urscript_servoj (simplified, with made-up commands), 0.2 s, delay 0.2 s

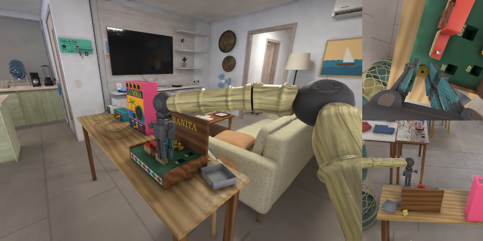R joints 125 26 63 89 122 82 21, 784 -59 71, -1 0 -100, 53 -85 -1, 24. Torso joints 403. Base. Camera 142 -17 432, 94 -16 -30, -17 -99 0
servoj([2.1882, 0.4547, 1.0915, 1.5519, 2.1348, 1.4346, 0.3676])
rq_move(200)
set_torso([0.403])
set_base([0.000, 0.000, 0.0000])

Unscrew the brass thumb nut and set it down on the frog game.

servoj([2.1597, 0.4598, 1.0693, 1.5857, 2.1068, 1.3814, 0.4037])
rq_move(214)
set_base([0.000, 0.000, 0.0001])
